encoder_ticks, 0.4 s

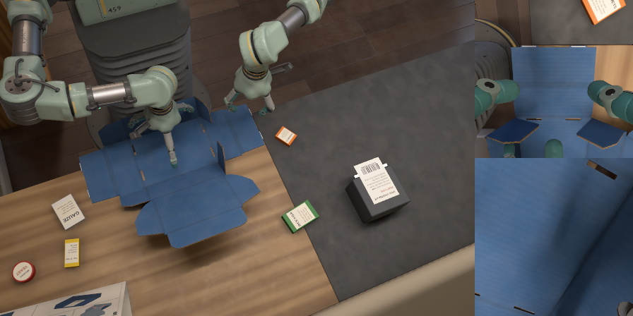R joints 99 17 -96 104 -115 102 58, 452 -21 893, 1 0 -100, -100 8 -1, 142, tips 0 -98 137, 83 48 138, -85 49 137. L joints 105 40 -89 101 -119 122 50, 488 203 985, 0 0 -100, 87 50 0, 68, tips 0 42 146, 36 -21 146, -36 -21 147. Torso joints 276. Base. Camera 1010 -113 2024, -34 20 -92, 37 93 6
3176,2244,952,3226,745,3207,2712,142,0,-98,137,83,48,138,-85,49,137,3241,2505,1038,3200,695,3434,2619,68,0,42,146,36,-21,146,-36,-21,147,276,0,0,2048

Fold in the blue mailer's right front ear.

3252,2396,970,3347,769,3288,2822,142,0,-109,126,96,55,128,-96,56,128,3204,2359,1065,3153,683,3421,2722,68,0,42,147,37,-21,146,-37,-21,147,276,0,0,2048
